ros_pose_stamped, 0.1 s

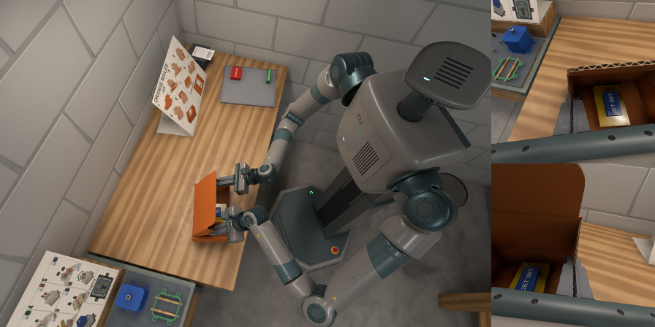R 574 -174 122, 84 -26 -47, -32 -95 -4, 2. L 624 37 141, 60 -14 -79, -19 -98 3, 2. Base. Camera 615 305 1329, -15 -40 -90, -96 28 4
right_pose: {position: {x: 0.5737, y: -0.1744, z: 0.1223}, orientation: {x: 0.845, y: -0.147, z: 0.510, w: 0.067}}
right_gripper: {position: 0.0023}
left_pose: {position: {x: 0.6242, y: 0.0368, z: 0.1408}, orientation: {x: 0.942, y: -0.087, z: 0.321, w: 0.047}}
left_gripper: {position: 0.0024}
base: {forward: 0.0000, left: 0.0000, turn_left: 0.000}

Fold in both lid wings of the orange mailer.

right_pose: {position: {x: 0.5658, y: -0.1707, z: 0.1063}, orientation: {x: 0.792, y: -0.138, z: 0.589, w: 0.077}}
right_gripper: {position: 0.0035}
left_pose: {position: {x: 0.6126, y: 0.0405, z: 0.1245}, orientation: {x: 0.910, y: -0.082, z: 0.402, w: 0.064}}
left_gripper: {position: 0.0036}
